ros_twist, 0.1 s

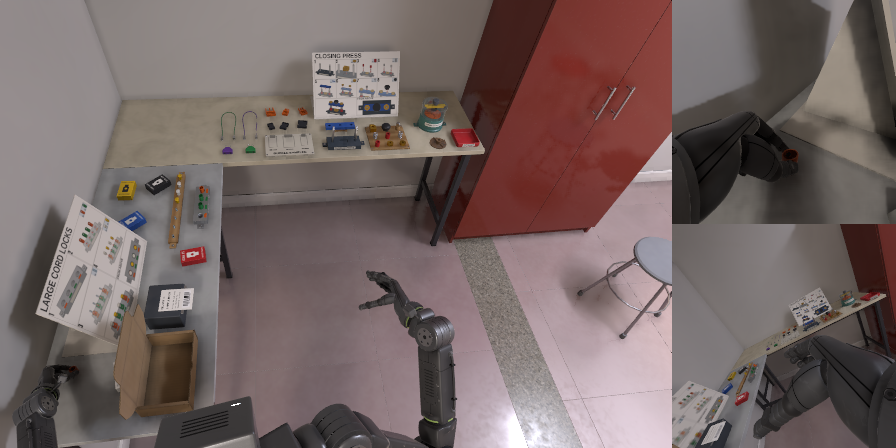R 347 -460 366, 66 68 -32, 72 -70 1, 81, tips 13 -10 103, 18 89 104, 3 90 105, -11 90 102, -24 88 86. L 687 293 24, 30 -55 -78, -88 -47 0, 3, tips 13 -28 105, 13 -50 105, 6 -37 56, -8 -35 50, -18 -34 45. Base. Camera -81 -49 1309, 53 -37 -77, -51 -86 6

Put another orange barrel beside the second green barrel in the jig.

right_twist: {linear: {x: 0.000, y: 0.000, z: 0.000}, angular: {x: 0.00, y: 0.00, z: 0.00}}
right_gripper: {position: 0.081}
right_thumb: {thumb_x: 0.000, thumb_y: 0.000, thumb_z: 0.000}
right_index: {index_x: 0.000, index_y: 0.000, index_z: 0.000}
right_middle: {middle_x: 0.000, middle_y: 0.000, middle_z: 0.000}
right_ring: {ring_x: 0.000, ring_y: 0.000, ring_z: 0.000}
right_little: {little_x: 0.000, little_y: 0.000, little_z: 0.000}
left_twist: {linear: {x: -0.004, y: 0.001, z: 0.033}, angular: {x: 0.00, y: 0.00, z: 0.00}}
left_gripper: {position: 0.000}
left_thumb: {thumb_x: 0.000, thumb_y: 0.000, thumb_z: 0.000}
left_index: {index_x: 0.000, index_y: 0.000, index_z: 0.000}
left_middle: {middle_x: 0.000, middle_y: 0.000, middle_z: 0.000}
left_ring: {ring_x: 0.000, ring_y: 0.000, ring_z: 0.000}
left_little: {little_x: 0.000, little_y: 0.000, little_z: 0.000}
cmd_vel: {linear: {x: 0.000, y: 0.000}, angular: {z: 0.00}}
